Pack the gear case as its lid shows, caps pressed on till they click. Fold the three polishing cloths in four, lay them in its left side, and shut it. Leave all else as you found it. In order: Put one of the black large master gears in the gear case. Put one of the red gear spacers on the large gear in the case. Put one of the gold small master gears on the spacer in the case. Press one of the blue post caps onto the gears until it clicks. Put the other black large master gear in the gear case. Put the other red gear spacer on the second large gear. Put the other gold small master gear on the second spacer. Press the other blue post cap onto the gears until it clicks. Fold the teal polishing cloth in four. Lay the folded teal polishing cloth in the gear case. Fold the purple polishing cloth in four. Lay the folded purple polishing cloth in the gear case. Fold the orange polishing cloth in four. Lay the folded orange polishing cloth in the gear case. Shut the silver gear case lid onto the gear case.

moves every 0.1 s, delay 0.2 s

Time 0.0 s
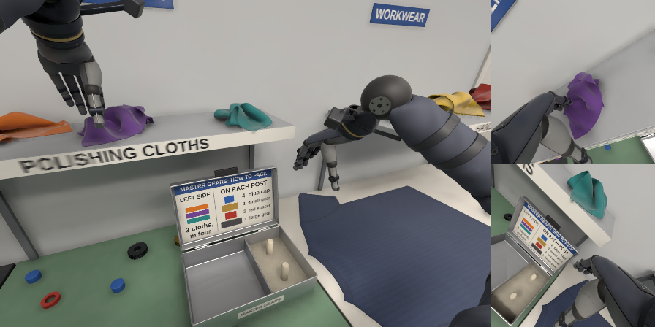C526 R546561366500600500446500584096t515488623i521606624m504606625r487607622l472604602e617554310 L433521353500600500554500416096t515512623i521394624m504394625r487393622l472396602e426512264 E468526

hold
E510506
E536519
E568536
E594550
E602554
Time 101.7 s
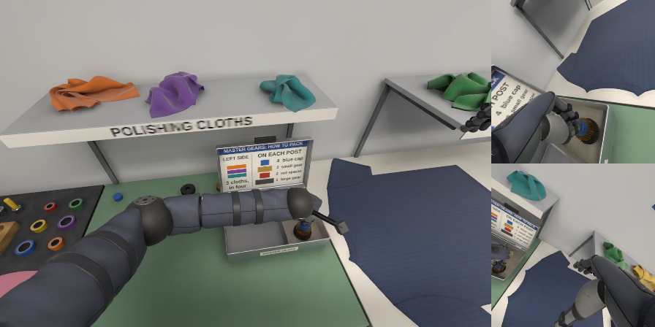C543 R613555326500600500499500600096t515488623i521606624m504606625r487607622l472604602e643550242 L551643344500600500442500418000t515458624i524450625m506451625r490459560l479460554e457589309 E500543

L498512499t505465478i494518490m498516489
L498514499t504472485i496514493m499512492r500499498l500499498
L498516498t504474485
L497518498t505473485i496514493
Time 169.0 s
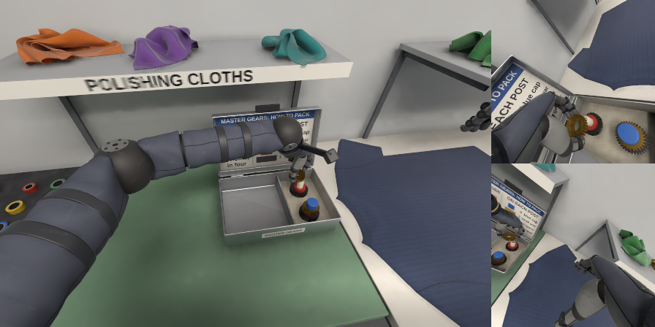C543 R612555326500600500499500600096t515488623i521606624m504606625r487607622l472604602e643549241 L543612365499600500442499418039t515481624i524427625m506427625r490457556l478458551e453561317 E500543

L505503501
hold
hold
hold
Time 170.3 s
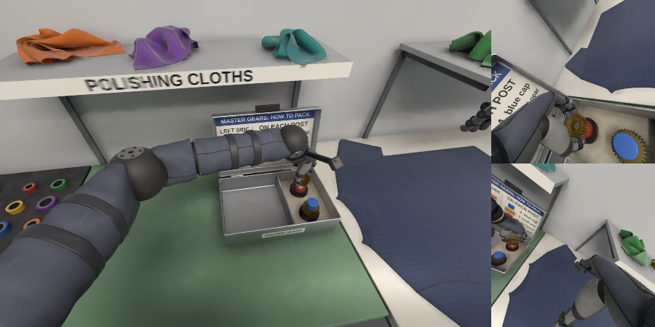C543 R612555326500600500499500600096t515488623i521606624m504606625r487607622l472604602e643549241 L547617366500600500442500418039t515481624i524427625m506427625r490457556l478458551e457564316 E500543

L500503499
hold
hold
L500504499
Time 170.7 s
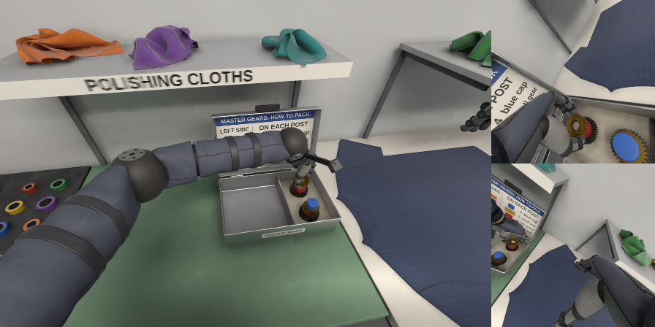C543 R612555326500600500499500600096t515488623i521606624m504606625r487607622l472604602e643549241 L547619366500600500442500418039t515481624i524427625m506427625r490457556l478458551e457565316 E500543

L500508499e501500500
L500508499
L500506498
hold
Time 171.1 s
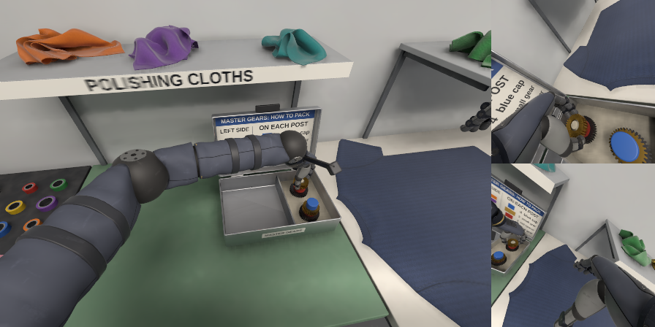C543 R612555326500600500499500600096t515488623i521606624m504606625r487607622l472604602e643549241 L547621366500600500442500418039t515481624i524427625m506426625r490457556l478458551e457565316 E500543

hold
L500500499
hold
Lt501487498i499507499m500508498
Lt500496500i500502500m500503500
Lt500501500i500499500m500499500
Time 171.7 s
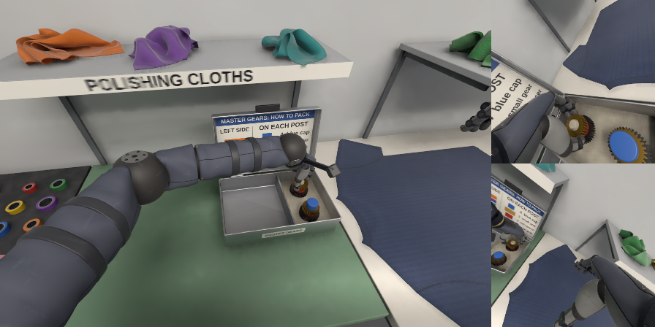C543 R612555326500600500499500600096t515488623i521606624m504606625r487607622l472604602e643549241 L547623366500600500442500418039t515481624i524427625m506426625r490457556l478458551e458566316 E500543

Lt500502500i500498500m500498500
Lt500503500i500497500m500497500
Lt500504500i500496500m500496500
Lt500507500i500492500m500493500r500502504l500501504
R500500500 Lr500501504l500501503
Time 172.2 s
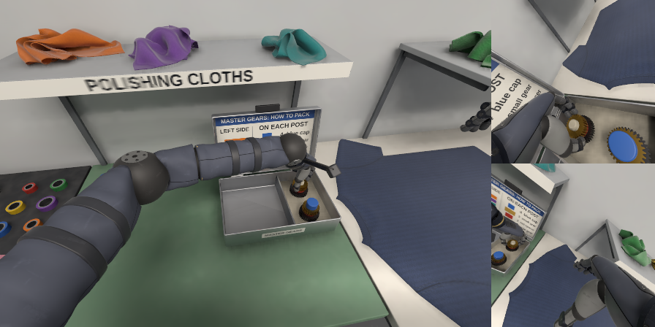C543 R612555326500600500499500600096t515488623i521606624m504606625r487607622l472604602e643549241 L547623366500600500442500418044t515483624i524425626m506424626r490457556l478458551e458566316 E500543

Lt500503500r500502507l501502505
Ll500500503
Lr500500504l500499503
Lr500500502l500500502
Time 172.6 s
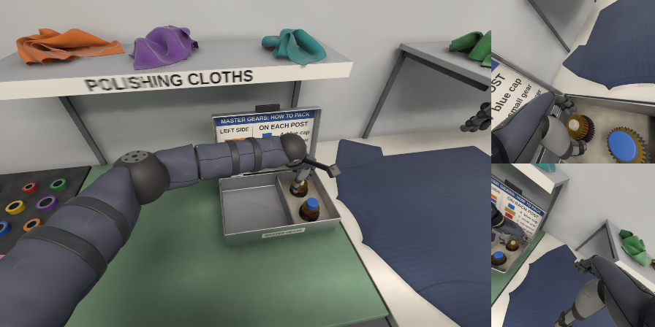C543 R612555326500600500499500600096t515488623i521606624m504606625r487607622l472604602e643549242 L547623366500600500442500418058t515490624i524417626m506417626r490459560l478460554e458566316 E500543

Lr500500502
hold
Lr500500502l501500501
L500499500t500496500i500504500m500504500r500500501l501501502
L500492499t501495500i500502500m500502500l501501501
L500483499t500497500i500503500m500503500l500501501
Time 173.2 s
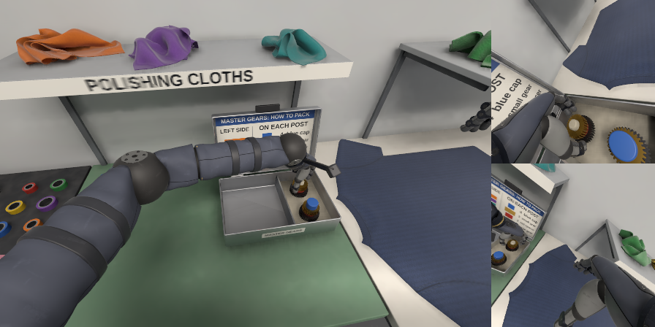C543 R613555326500600500499500600096t515488623i521606624m504606625r487607622l472604602e643549242 L547623366500600500442500418058t515490624i524417626m506417626r490460565l478460558e458566316 E500543

L500478500t500496499i500503499m500503499
L497477499t501490499i499506500m500506499r500500497l500499498
L486479495500499500500t500501500i500501500m500501500r500501500l501500500
L474482490i500498500r500500501
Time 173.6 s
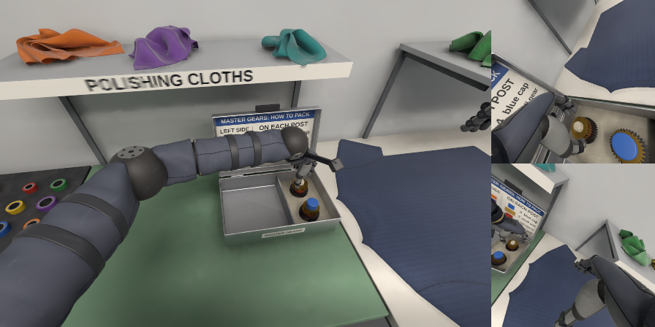C543 R613555326500600500499500600096t515488623i521606624m504606625r487607622l472604602e643549242 L547617366500600500442500418050t515485624i524421625m506420625r490460566l478461559e457563316 E500543

L463488486500498500500m500497500l500500501e461491502
L457494483499497500500t500502500
L455498482499496500500
L456500482499495500500
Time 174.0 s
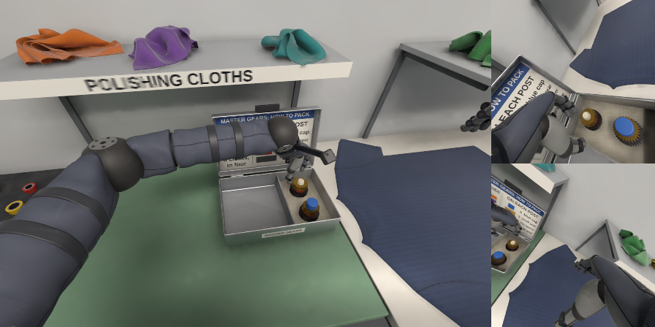C543 R613555326500600500499500600096t515488623i521606624m504606625r487607622l472604602e643549241 L537609362500600501444501417049t515485624i524421625m506421625r490460566l479461559e445559317 E500543

L456501482499495501500
L456500483500495501500e460496489
L456500484500495500500
L455500485499495500500
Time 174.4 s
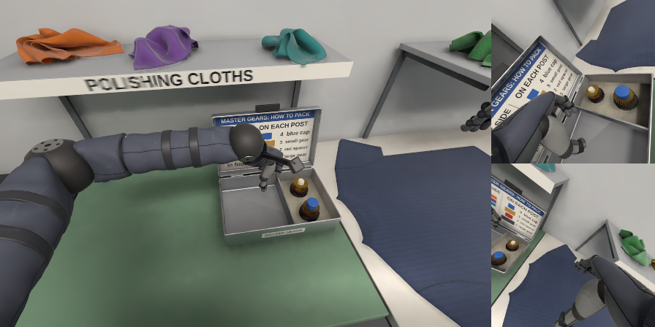C543 R613554326500600500499500600096t515488623i521606624m504606625r487607622l472604602e643549241 L520608355501600500449501414050t515486624i524420625m506420625r490460566l478461559e426559314 E500543

L454501486499495501500
L455501488499495501500
L455501491499494500500e462496476
L454501494499494500500
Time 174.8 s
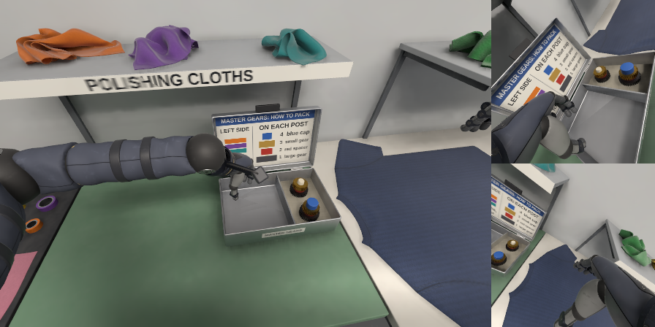C543 R613554326500600500499500600096t515488623i521606624m504606625r487607622l472604602e643549241 L498608347500600501457501410050t515486624i524420625m506420625r490460566l478461559e408559307 E500543

L454501497500493500500
L454503498500493500500
L453504500499493501500
L452504502499493501500
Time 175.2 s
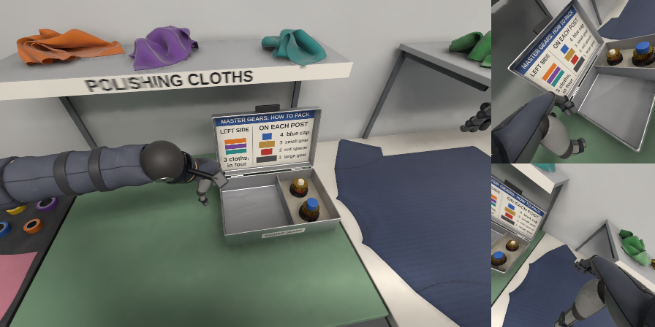C543 R613555326500600500499500600096t515488623i521606624m504606625r487607622l472604602e643550242 L478609344500600501465501406050t515486624i524420625m506420625r490460566l478461559e392558295 E500543

L452504504500493500500e475494468
L453505505500493500500
L453506506500493500500
L454507507500493500500
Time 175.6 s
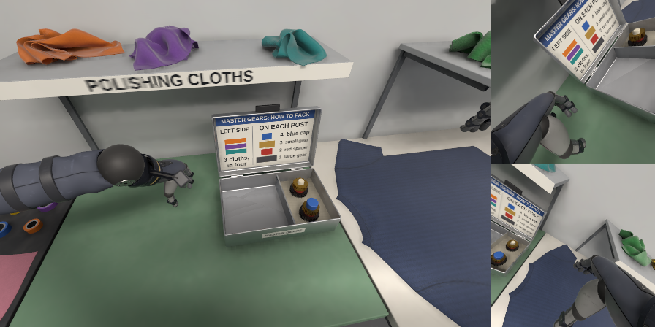C543 R613555326500600500499500600096t515488623i521606624m504606625r487607622l472604602e643549242 L457611344500600500476500403050t515486624i524420625m506420625r490460566l478461559e380557281 E500543

L455506509500492500500
L456506509500492500500
L457506510500493501500
L458505512500493501500
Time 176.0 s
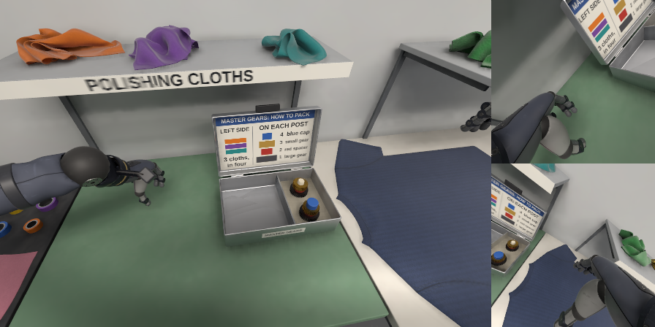C543 R613554326500600500499500600096t515488623i521606624m504606625r487607622l472604602e643549242 L439613347500600500485500401050t515486624i524420625m506420625r490460566l478461559e373557269 E500543

L458505515500492500500
L459505519500492500500
L459506522500492500500e500498501
L459506524500492500500e502498506
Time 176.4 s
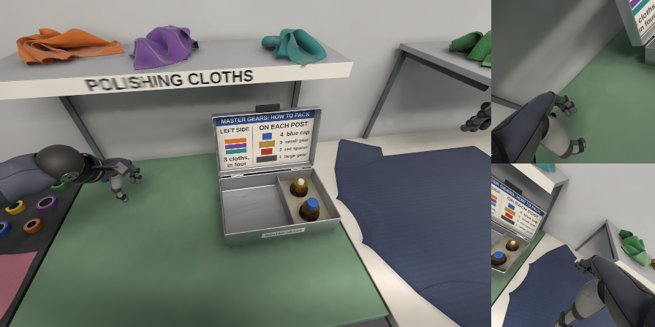C543 R613554326500600500499500600096t515488623i521606624m504606625r487607622l472604602e643549242 L420615351500600500496500400050t515486624i524420625m506420625r490460566l478461559e371557262 E500543

L461506526501493500500
L465506526501493501500
L469507524500493501500
L472507523500494500500
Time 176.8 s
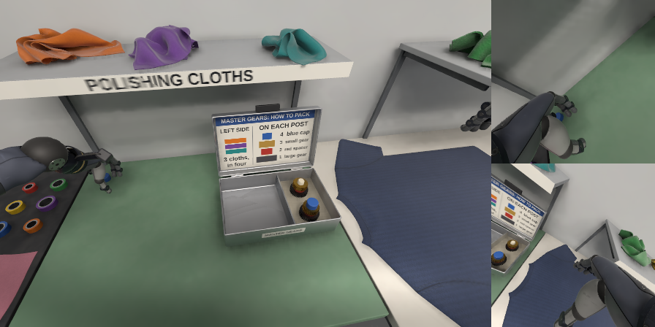C543 R613554326500600500499500600096t515488623i521606624m504606625r487607622l472604602e643549241 L402618361501600499508499400050t515486624i524420625m506420625r490460566l478461559e371556264 E500543

L476507521501495500500
L479507519501495501500
L483508517500496501500
L486509515500497500500
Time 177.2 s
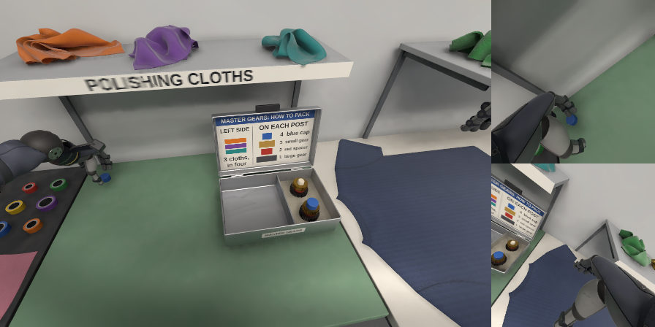C543 R613554326500600500499500600096t515488623i521606624m504606625r487607622l472604602e643549241 L388621371501600499518499402050t515486624i524420625m506420625r490460566l478461559e374558271 E500543

L489509513501497500500
L490508512
L492507509500498501500
L494505507
